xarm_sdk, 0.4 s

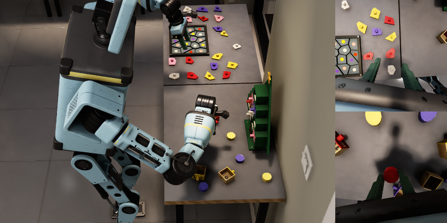R 404 -70 74, 0 0 -100, 36 -93 0, 36. L 346 398 202, 33 -9 -94, -25 -97 0, 51. Base. Camera 283 -1342 1639, -1 67 -74, 100 -1 -3
right.set_servo_cartesian([404.5, -69.5, 74.4, -179.9, -0.1, 21.1])
right.set_gripper_position(275)
left.set_servo_cartesian([346.4, 398.0, 202.2, 179.9, -19.8, -14.7])
left.set_gripper_position(392)
base.move(0.0, 0.0, 0.0)

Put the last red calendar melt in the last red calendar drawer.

right.set_servo_cartesian([431.3, 27.7, 72.4, -179.9, 0.2, 32.4])
right.set_gripper_position(260)
left.set_servo_cartesian([346.5, 398.3, 202.0, 179.9, -19.9, -14.7])
